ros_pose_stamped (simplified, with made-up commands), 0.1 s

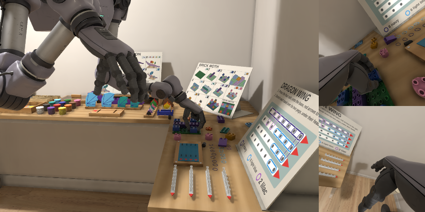R 451 -330 307, 0 0 -100, 100 0 0, 96, tips 15 -12 123, 26 105 124, 5 106 125, -16 106 122, -40 102 103. L 384 296 26, 2 -1 -100, -93 -37 -2, 25, tips 15 -27 124, 22 -67 125, 5 -67 125, -12 -43 55, -28 -40 51. Base. Camera 785 -767 414, -46 85 -25, 88 48 -1
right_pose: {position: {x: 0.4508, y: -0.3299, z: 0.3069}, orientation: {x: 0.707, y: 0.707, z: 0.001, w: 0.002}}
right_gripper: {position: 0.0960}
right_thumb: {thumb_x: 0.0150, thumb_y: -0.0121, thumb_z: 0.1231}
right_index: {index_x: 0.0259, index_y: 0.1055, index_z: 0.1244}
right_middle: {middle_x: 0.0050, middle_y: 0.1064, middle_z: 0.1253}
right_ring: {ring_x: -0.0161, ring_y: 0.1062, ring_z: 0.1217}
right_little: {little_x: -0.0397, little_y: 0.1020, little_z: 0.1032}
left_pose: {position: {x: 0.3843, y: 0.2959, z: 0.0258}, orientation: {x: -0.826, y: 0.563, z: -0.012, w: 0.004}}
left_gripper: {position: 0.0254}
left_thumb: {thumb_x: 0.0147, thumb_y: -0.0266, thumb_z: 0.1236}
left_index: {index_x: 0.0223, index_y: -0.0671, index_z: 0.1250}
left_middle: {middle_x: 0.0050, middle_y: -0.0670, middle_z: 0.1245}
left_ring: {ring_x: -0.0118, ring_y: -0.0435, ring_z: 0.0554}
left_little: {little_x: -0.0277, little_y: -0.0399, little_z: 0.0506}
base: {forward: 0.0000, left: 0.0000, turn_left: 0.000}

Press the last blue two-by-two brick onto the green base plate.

right_pose: {position: {x: 0.4505, y: -0.3302, z: 0.3075}, orientation: {x: 0.707, y: 0.707, z: 0.001, w: 0.002}}
right_thumb: {thumb_x: 0.0150, thumb_y: -0.0120, thumb_z: 0.1231}
right_index: {index_x: 0.0259, index_y: 0.1054, index_z: 0.1244}
right_middle: {middle_x: 0.0050, middle_y: 0.1063, middle_z: 0.1253}
right_ring: {ring_x: -0.0161, ring_y: 0.1062, ring_z: 0.1218}
left_pose: {position: {x: 0.3844, y: 0.2959, z: 0.0246}, orientation: {x: -0.826, y: 0.563, z: -0.010, w: 0.002}}
left_gripper: {position: 0.0132}
left_thumb: {thumb_x: 0.0148, thumb_y: -0.0257, thumb_z: 0.1236}
left_index: {index_x: 0.0223, index_y: -0.0675, index_z: 0.1245}
left_ring: {ring_x: -0.0116, ring_y: -0.0435, ring_z: 0.0554}
left_little: {little_x: -0.0273, little_y: -0.0392, little_z: 0.0511}
base: {forward: -0.0001, left: 0.0000, turn_left: 0.000}
